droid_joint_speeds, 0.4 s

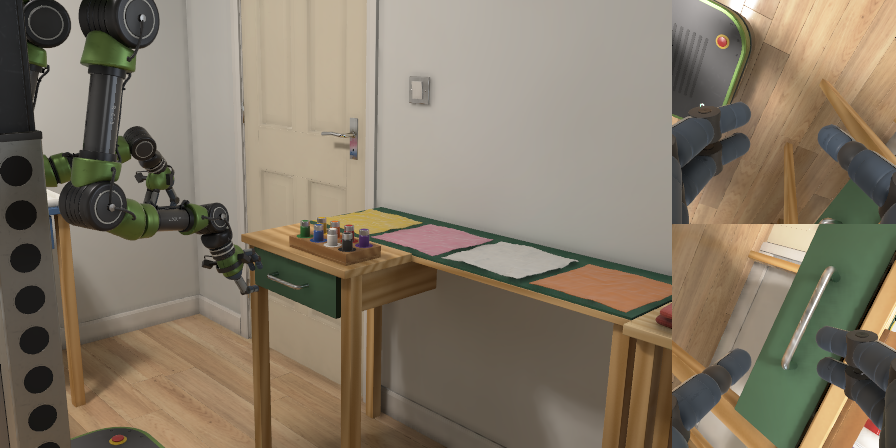R joints -16 -21 101 -13 -64 -13, 446 -133 743, 77 27 -58, 40 50 77, 43, tips 0 -31 146, 12 30 147, -12 30 146. L joints -12 -25 129 -21 -70 -147, 360 200 853, 0 0 -100, 94 34 0, 45, tips 0 32 146, 12 -30 147, -12 -30 147. Torso joints 644. Base. Camera -573 -1664 1337, 63 74 -24, 76 -65 0

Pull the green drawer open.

[-0.26, 0.11, -0.33, -0.12, 0.42, 1.00, 0.65, 0.000, 0.000, 0.000, 0.000, 0.000, 0.000, 0.000, 0.000, 0.000, 0.00, 0.00, 0.00, 0.00, 0.00, 0.00, 0.64, 0.000, 0.000, 0.000, 0.000, 0.000, 0.000, 0.000, 0.000, 0.000, 0.000, 0.000, 0.000, 0.000]
